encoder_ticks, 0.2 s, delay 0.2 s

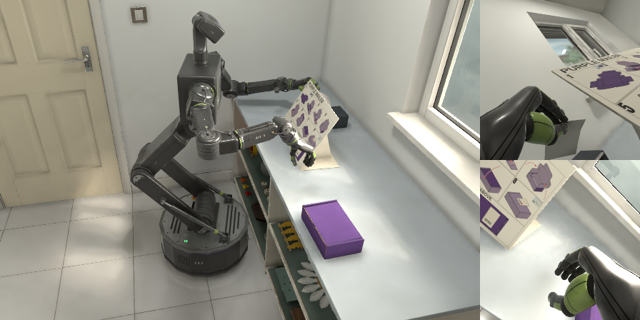R joints 70 80 -68 109 82 -57 10, 471 -353 911, -1 0 -100, 94 35 -1, 31, tips 15 24 124, 21 70 125, 4 70 125, -12 71 122, -27 73 109. L joints 15 38 -6 93 128 -26 -81, 590 261 936, 75 -50 -44, -37 23 -90, 0, tips 15 -42 124, 21 -53 125, 4 -52 125, -12 -50 121, -27 -49 109. Torso joints 354. Base. Camera 282 -1804 1905, -4 82 -56, 100 5 1
2846,2955,1270,3293,2977,1400,2167,31,15,24,124,21,70,125,4,70,125,-12,71,122,-27,73,109,2221,2485,1980,3101,3502,1748,1121,0,15,-42,124,21,-53,125,4,-52,125,-12,-50,121,-27,-49,109,354,0,0,2048

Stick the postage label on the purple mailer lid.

2846,2955,1270,3293,2977,1400,2166,31,15,24,124,21,70,125,4,70,125,-12,71,122,-28,73,109,2141,2522,2079,3109,3561,1678,1095,0,16,-49,120,20,-47,123,4,-51,124,-13,-50,121,-27,-49,109,354,0,0,2048
